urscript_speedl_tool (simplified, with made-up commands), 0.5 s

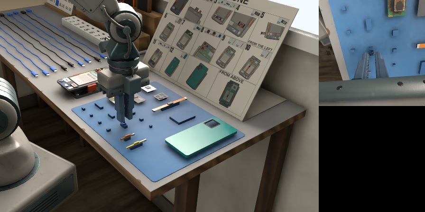R -66 474 763, 1 100 0, 78 -1 63, 12. Camera 509, 2 50 86, 100 -3 0

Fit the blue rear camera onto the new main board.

speedl(in_tool([0.000, 0.000, 0.018, 0.00, 0.00, -0.02]), a=5)
rq_move(228)
